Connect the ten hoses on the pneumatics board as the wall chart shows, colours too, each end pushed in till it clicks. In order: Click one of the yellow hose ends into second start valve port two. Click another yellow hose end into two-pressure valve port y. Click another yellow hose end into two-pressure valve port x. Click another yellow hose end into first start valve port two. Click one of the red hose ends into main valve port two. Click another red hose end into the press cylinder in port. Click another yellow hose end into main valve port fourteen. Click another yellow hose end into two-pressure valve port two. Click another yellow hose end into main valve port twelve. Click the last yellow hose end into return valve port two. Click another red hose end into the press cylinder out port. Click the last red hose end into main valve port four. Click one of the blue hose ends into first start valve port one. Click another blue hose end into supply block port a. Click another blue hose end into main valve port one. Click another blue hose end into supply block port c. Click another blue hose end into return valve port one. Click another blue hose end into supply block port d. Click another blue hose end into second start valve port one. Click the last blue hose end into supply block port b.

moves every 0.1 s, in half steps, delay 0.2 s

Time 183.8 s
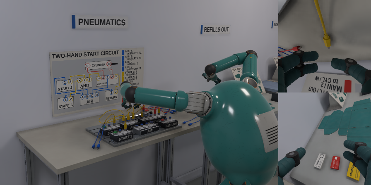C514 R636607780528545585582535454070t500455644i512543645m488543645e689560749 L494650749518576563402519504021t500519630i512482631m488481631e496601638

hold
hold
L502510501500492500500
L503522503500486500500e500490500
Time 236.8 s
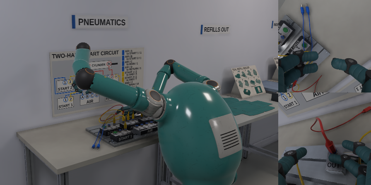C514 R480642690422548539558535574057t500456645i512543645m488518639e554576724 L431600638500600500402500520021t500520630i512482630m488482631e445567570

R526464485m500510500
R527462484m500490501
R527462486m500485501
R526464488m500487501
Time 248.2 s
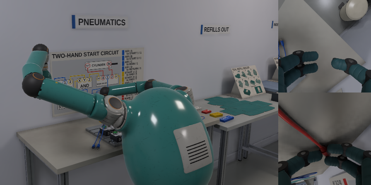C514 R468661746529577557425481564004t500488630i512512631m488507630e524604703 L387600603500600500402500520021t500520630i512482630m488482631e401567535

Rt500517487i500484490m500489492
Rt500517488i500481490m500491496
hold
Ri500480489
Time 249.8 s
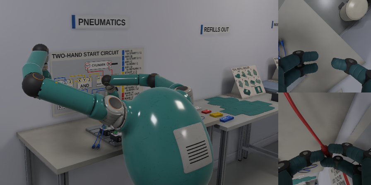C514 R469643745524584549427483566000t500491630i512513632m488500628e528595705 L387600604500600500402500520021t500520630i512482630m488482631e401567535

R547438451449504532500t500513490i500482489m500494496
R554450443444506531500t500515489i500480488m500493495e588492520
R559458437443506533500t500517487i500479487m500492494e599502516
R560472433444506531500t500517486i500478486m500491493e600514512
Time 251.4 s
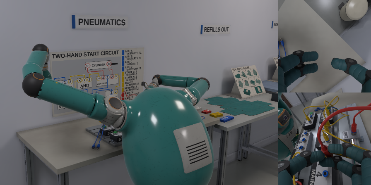C514 R508631694454552428432531566000t500491630i512513632m488498628e602600703 L387600604500600500402500520021t500520630i512482630m488482631e401567535

R500500500
hold
hold
hold
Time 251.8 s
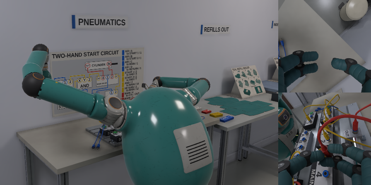C514 R509632694453551428432532566000t500491630i512513632m488499628e602600702 L387600604500600500402500520021t500520630i512482630m488482631e401567535

Rt500510493i500483490m500497497
Rt500512492i500482489m500496496
Rt500513491i500481489m500495496
Rt500509494i500484491m500498498
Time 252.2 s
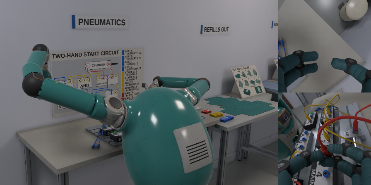C514 R509632694453551428432532566000t500491630i512513632m488499628e602600702 L387600604500600500402500520021t500520630i512482630m488482631e401567535

Rt500508495i500485491m500499498
hold
hold
R514506499495500503500
R529510496490502505500
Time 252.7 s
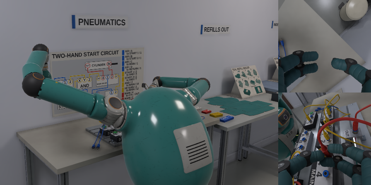C514 R509632694454551428432532566000t500491630i512513632m488499628e602600702 L387600604500600500402500520021t500520630i512482630m488482631e401567535

R537516497488502505500
R534522497489500504500t500510493i500487494
R524524497
R514524499t500512491i500486493m500496497
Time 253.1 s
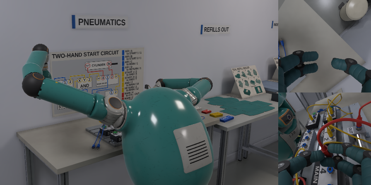C514 R514634694451545425432533565000t500491630i512513632m488499628e606599700 L387600604500600500402500520021t500520630i512482630m488482631e401567535

R506522500t500513490i500484491m500495496
R503520500t500515488i500482490m500493495
R500516500t500517487i500481489m500492494
R500514500t500518485i500479488m500491493
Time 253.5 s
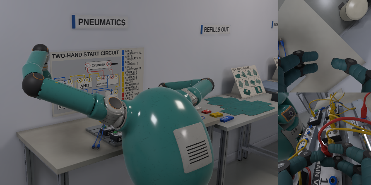C514 R517639693451543424431534564000t500491630i512513632m488499628e608600699 L387600604500600500402500520021t500520630i512482630m488482631e401567535

R500514500t500519485m500490493
R502514501
R502514501
R500516500
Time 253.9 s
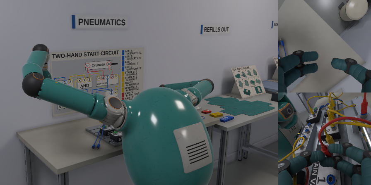C514 R517642693452543424431534564000t500492630i512514632m488498628e607601699 L387600604500600500402500520021t500520630i512482630m488482631e401567535

R502516501
R502510501
Ri500478487
hold
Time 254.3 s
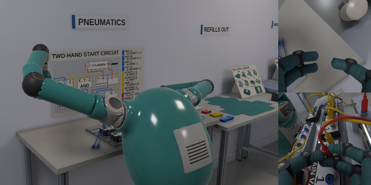C514 R517643693452544424431534564000t500492630i512514632m488498628e607602699 L387600603500600500402500520021t500520630i512482630m488482631e401567535

hold
R500504500500500500500i500480489
R500502500t500512489i500484491m500498496
R500500500t500500496i500496496m500511501
R500500500500500500500t500490500i500504498m500520502
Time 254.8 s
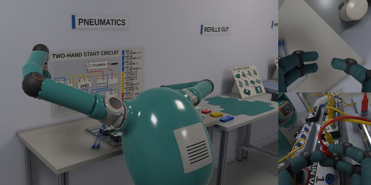C514 R517643693452544424431534564000t500492630i512514632m488498628e607602699 L387600603500600500402500520021t500520630i512482630m488482631e401567535

R500500500507500495500t500488502i500505499m500520503
R498500499513502490500t500489501i500505499m500520504
R496498499515502489500t500496500m500516504
R496498499515500489500i500501500m500511503
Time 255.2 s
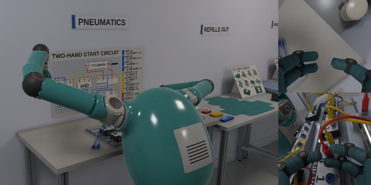C514 R517643693453547425431534564012t500484629i512517631m488510627e608601699 L387600604500600500402500520021t500520630i512482630m488482631e401567535

R498498499516500487500
R500498500516500487500i500499500
R498498499516500487500i500499500m500499500
R497500500516500487500m500498500
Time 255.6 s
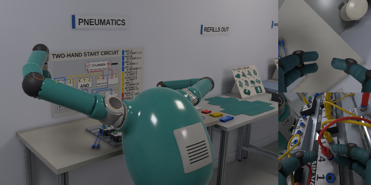C514 R517644693457559432435532569025t500480629i512519630m488525631e607598699 L387600604500600500402500520021t500520630i512482630m488482631e401567535

R499500502511500493500m500496500
R500500500m500496500
R501500498500500500500m500496499
Rm500496499
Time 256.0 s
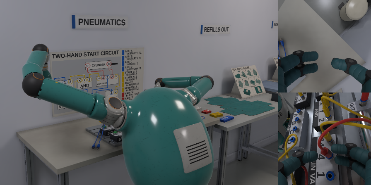C514 R517644693462569439437529572023t500480629i512518630m488524631e607596699 L387600604500600500402500520021t500520630i512482630m488482631e401567535

hold
R500500500500502500500
R500500500500508500500
R500500500500516500500
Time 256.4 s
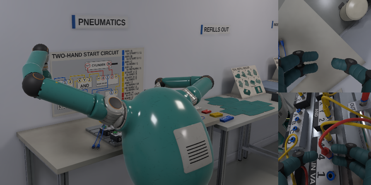C514 R517644693462570439437529572021t500480629i512518630m488519631e607596699 L387600604500600500402500520021t500520630i512482630m488482631e401567535

R500498500500520500500
R501500498498520499500
R500500500498520499500
R500500500500522500500
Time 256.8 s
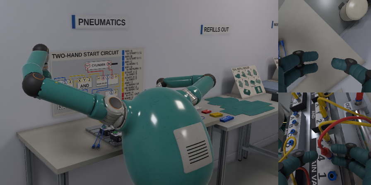C514 R517644693456570443445529578021t500480629i512518630m488519631e610592697 L387600604500600500402500520021t500520630i512482630m488482631e401567535

R501500498500522500500
R501498498500520500500
R500500500500512500500m500499500
R500500500
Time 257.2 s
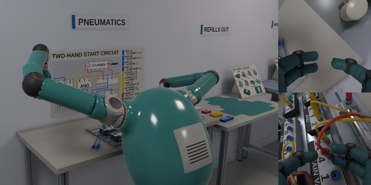C514 R516644693449570450458530586021t500480629i512518630m488519631e613586693 L387600604500600500402500520021t500520630i512482630m488482631e401567535

hold
hold
Rt500504500i500496500m500496500
Rt500505500i500495500m500495500
Rm500495500
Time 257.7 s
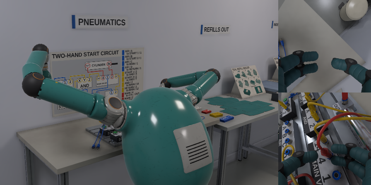C514 R516643693446570453462530588020t500480629i512518630m488518631e614584691 L387600604500600500402500520021t500520630i512482630m488482631e401567535

Rt500503500i500495500m500501500
Rt500503500i500495500
Rt500503500i500495500
Rt500501500i500501500
